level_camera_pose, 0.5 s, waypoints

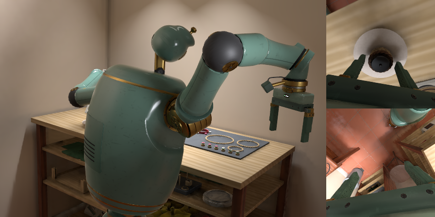R 373 287 1037, 0 100 0, -47 0 88, 110. L -343 503 1983, 0 100 0, -33 0 95, 71. Base. Camera 565, 1 22 98, 100 -5 0
R593572509500600500453500588110 L414626746500600500467500595071 B500500500

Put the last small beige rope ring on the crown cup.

L415620745500600500467500595069
